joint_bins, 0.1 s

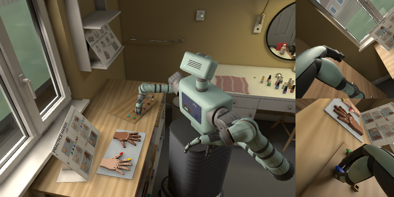R joints -31 33 37 112 106 -87 -32, 221 -481 806, 3 2 -100, 86 51 3, 10, tips 13 27 104, 18 50 105, 3 50 106. L joints -3 83 61 123 131 -89 36, 355 363 1250, 38 -18 -91, -82 38 -42, 81, tips 13 10 103, 18 -89 104, 3 -90 105. Torso joints 254. Base. Camera 783 802 1930, -37 -73 -58, -88 47 -3

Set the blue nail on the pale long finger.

126 131 129 131 130 128 132 0 128 128 128 128 128 128 128 128 128 128 128 128 128 128 128 128 255 128 128 128 128 128 128 128 128 128 128 128 128 128
